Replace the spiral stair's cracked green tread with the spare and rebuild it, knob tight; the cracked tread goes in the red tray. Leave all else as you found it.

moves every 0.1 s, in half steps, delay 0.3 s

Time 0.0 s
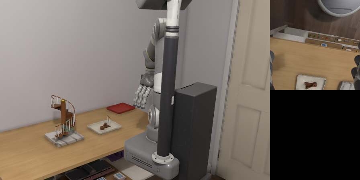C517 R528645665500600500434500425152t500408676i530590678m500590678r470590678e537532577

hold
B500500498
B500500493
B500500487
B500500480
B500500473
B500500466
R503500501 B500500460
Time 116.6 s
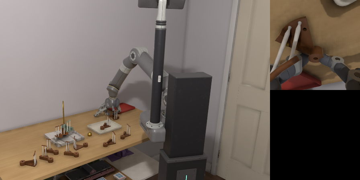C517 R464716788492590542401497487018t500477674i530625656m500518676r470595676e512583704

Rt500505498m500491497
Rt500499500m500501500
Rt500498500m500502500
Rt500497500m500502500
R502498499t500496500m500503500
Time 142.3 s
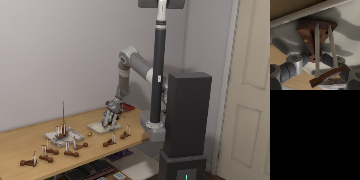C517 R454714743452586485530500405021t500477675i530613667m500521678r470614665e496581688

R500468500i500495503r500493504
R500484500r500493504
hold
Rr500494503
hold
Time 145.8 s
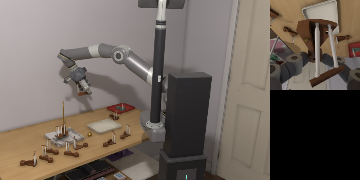C517 R428647715546586523457500590021t500477675i530601674m500521678r470595676e487574663

R471480469501426502500
R469480468500426500500
R465480466498426501500
R458480463499426503500
R455482458499426503500
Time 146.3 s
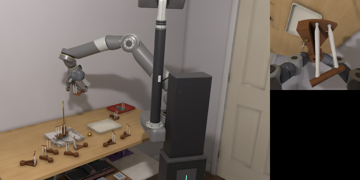C517 R420641707519585549407499538021t500477675i530601674m500521678r470595676e500556654

R446488452498428501500
R439496449498432501500
R439514452498440501500
R446532459499450503500
R465544473499464503500
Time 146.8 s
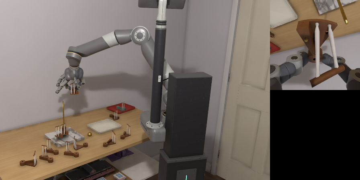C517 R407637696483586549405499468021t500477675i530601674m500521678r470595676e512547653

R485542488498476501500
R496524498498488501500
R498508501
hold
R501500502
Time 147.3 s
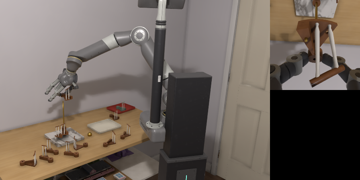C517 R394644686464585537427499432021t500477675i530601674m500521678r470595676e511548657

hold
hold
hold
R501500502
hold
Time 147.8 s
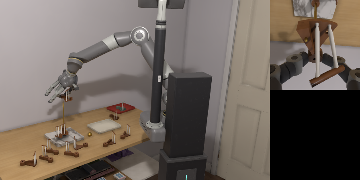C517 R394646686463585536428498430021t500477675i530601674m500521678r470595676e511548657

hold
hold
R500514500
R500530500499500498500
R500532500
R500526500
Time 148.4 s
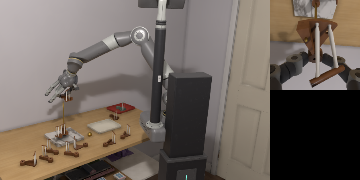C517 R394646686463585536428498431021t500477675i530601674m500521678r470595676e511548657

R502530499
R502538499
R502550499
R500560500
R500574500
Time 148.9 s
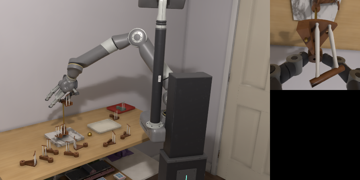C517 R394655686463586536428499431021t500477675i530601674m500521678r470595676e508551658

R500582500
R500586500
R501584502
R502576499e468532502
R502566499
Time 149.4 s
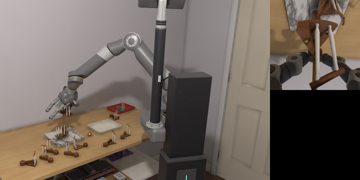C517 R394674686464586536428499431021t500477675i530601674m500521678r470595676e501557659

R500548500
R500534500
R503516501
R501504502
hold
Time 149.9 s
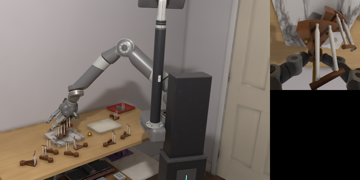C517 R394692686464586536428499431021t500477675i530601674m500521678r470595676e492565658

hold
R500506500502498503500
R502512499505496504500
R502512499
R500508500501500502500
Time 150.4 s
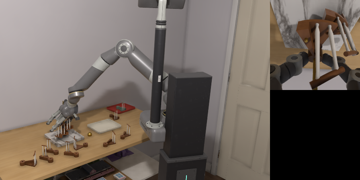C517 R394694686463586536428498430021t500477675i530601674m500521678r470595676e491566658

R500506500
R500506500
hold
hold
Rt500517494m500472488
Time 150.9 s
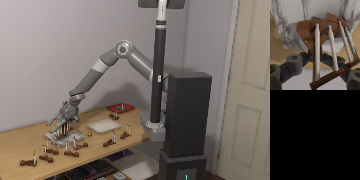C517 R394696686461584537429498429021t500477675i530601674m500521678r470595676e490567655

Rt500506498m500490497
Rt500499500m500501500
Rt500498500m500502500
Rt500497500m500503500
R500498500t500496500m500503500
R500482500t500487500i500512493m500512500r500514493
R503460498i500514491r500517491
R517436489r500517490
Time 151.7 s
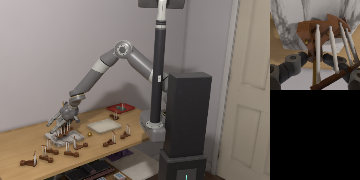C517 R394697686461584537429499429027t500474675i530601674m500525678r470595676e490567655

R534416479i500512490r500516489
R553402481i500513489r500513490
R567398491r500509493
R579408517501502497500i500507494r500505496
R588426544i500503497
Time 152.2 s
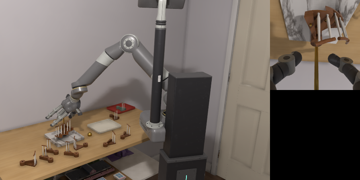C517 R399681683460584537429498429051t500462675i530615666m500536678r470618663e498558655

R592452568498504497500i500503497
R590476586i500505496
R583496598498502497500i500503497
R577510603498502497500i500503497
R572522606498504497500i500505496
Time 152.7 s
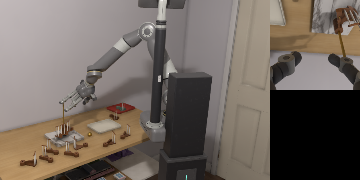C517 R422661694462584538428499430051t500462675i530618663m500536678r470624658e522541654

R568530608i500503497
R565536606501504497500
R562540606501504497500i500505496
R557544606i500503497
R556546607500502500500
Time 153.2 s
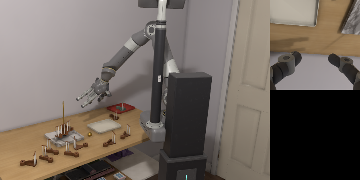C517 R442666722464586537427499432051t500462675i530619662m500536678r470624658e532540663

R553550607500504500500i500505496
R552552605i500504497
R550554606499502498500
R549552604i500505496
R543550592i500504496
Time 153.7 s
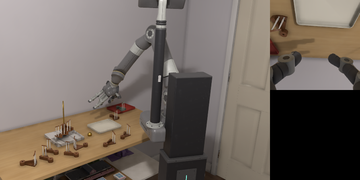C517 R457679751466586538425500434051t500462675i530618663m500536678r470624658e534547681

R534544579
R524532556i500503497
R517520539i500503497
R507508517
hold
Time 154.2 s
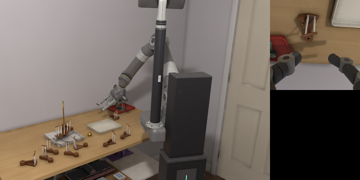C517 R469693777467587537425500434051t500462675i530621660m500536678r470624658e542561703

R499500498i500503497
hold
R500500500
Ri500503497
hold
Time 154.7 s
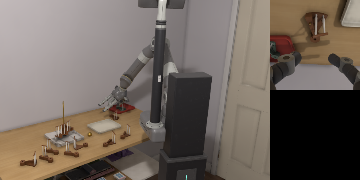C517 R470695780467587537425500434051t500462675i530620661m500536678r470624658e544565706

R499500498i500503497
Ri500503497
Ri500503497
hold
Ri500505496
R498506504t500504500i500509492m500495500
R494518509
R487536516500502500500t500504500m500495500
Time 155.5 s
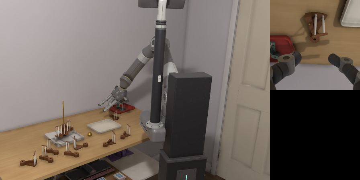C517 R470695780467587537425500434051t500462675i530616665m500536678r470624658e544565706

R479552526t500504500m500495500
R477564527500502500500t500504500m500495500
R486568522t500504500m500495500
R492558513t500504500m500495500
R496542505503500501500t500504500m500495500
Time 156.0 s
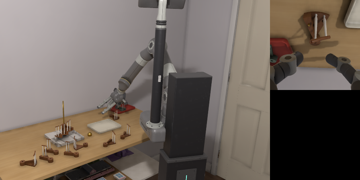C517 R467702784467587537424500435042t500466675i530620661m500531678r470624658e539571710

R498524501t500504500m500495500
Rt500504500m500495500
Rt500504500m500495500
Rt500499501m500499500
R500500500t500507498i500503497m500487495r500499501
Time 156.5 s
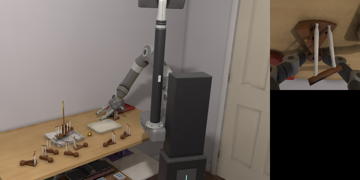C517 R465716787468587538424500435028t500471675i530620661m500523678r470624658e531581714

Rt500516494i500499500m500474488r500495504
Rt500524490i500496504m500466483r500492507
Ri500494504m500468484r500492507
R502492499i500495504m500467484r500492506
R501478497i500493505r500492506
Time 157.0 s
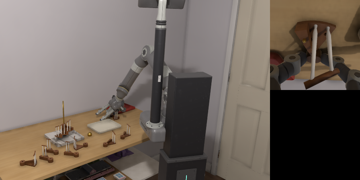C517 R465716787468587538424500435022t500473676i530618663m500519677r470622659e531581714

R500460486i500492505
R494444466500496500500i500495503r500498501
R482432445500492500500i500497502
R467428430500490500500i500496502
R455428419499488498500
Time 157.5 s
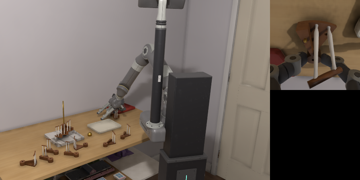C517 R465711786468586538424500435021t500475675i530608670m500519677r470609670e532577712

R447430415497484499500
R446434416498478501500i500497501
R445438419498474501500i500496502
R441438417498472501500
R438438416498470501500i500496502
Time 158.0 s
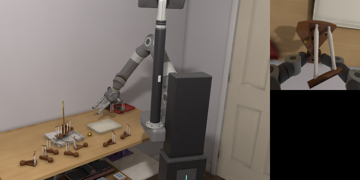C517 R455692766464586535431500428021t500475675i530602673m500519677r470603673e535561700

R438440416498470501500
R437442417498472501500
R437444417497474499500
R436444416497476499500
R433446415498480501500
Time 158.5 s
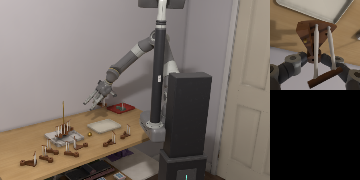C517 R439675743455586524452500412021t500475675i530597676m500519677r470603674e542554695

R432448413498484501500
R432448413498486501500
R433448415500490500500
R433452415500494500500
R431454412
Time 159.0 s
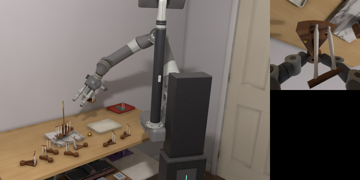C517 R421660719451586514471499404021t500475675i530596676m500519677r470603674e539552692

R435460418
R443468427
R455482444
R470498462
R484506480
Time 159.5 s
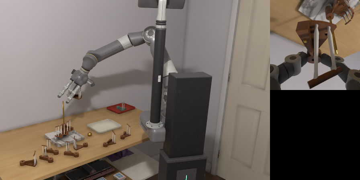C517 R403647696451586511476499403021t500475675i530596676m500519677r470603674e528550682

R494502492499500503500
hold
R501498502
hold
R500510500
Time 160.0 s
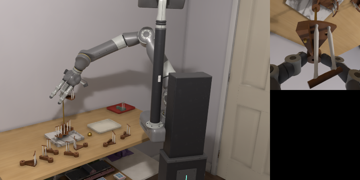C517 R395646686450586511476499403021t500475675i530596676m500519677r470603674e522551679

R498526497502498499500
R496534498503498501500
R499530498
R502528499
R502534499
